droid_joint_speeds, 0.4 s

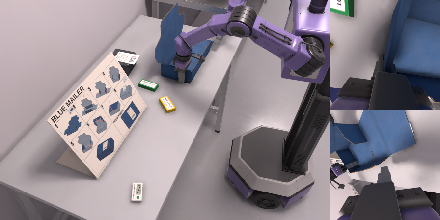R joints 144 44 7 129 3 -7 5, 444 -176 57, 32 56 -77, -38 -67 -64, 0. L joints 121 3 24 80 -16 -55 37, 565 123 21, 1 0 -100, -16 -99 0, 13. Torso joints 698. Base. Camera 326 1332 1060, 18 -67 -72, -97 -26 0

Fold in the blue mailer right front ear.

[-0.30, -0.10, 0.26, -0.51, 0.06, -0.55, 0.04, 1.00, 0.01, 0.00, 0.00, 0.01, 0.00, 0.00, 0.00, 0.96, 0.000, 0.000, 0.000, 0.000]
